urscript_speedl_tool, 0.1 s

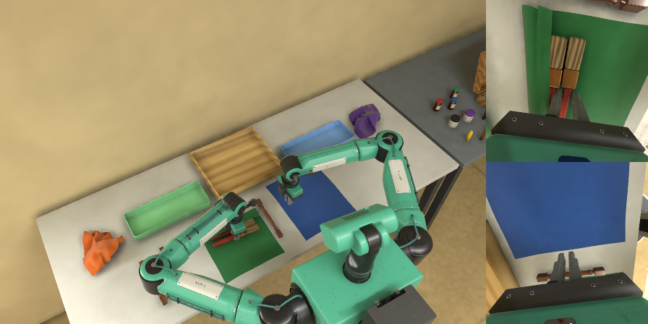R 151 1493 1042, 1 100 -1, 50 -1 -86, 8. L -65 1544 918, 0 100 0, 43 0 -90, 21. Base. Camera 1566, -2 77 64, 100 2 0

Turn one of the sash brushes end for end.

speedl(in_tool([0.000, 0.000, 0.000, 0.00, 0.00, 0.00]), a=5) # right
rq_move(234) # right
speedl(in_tool([-0.004, -0.002, 0.012, 0.00, 0.00, 0.00]), a=5) # left
rq_move(207) # left
set_base([0.000, 0.000, 0.00])
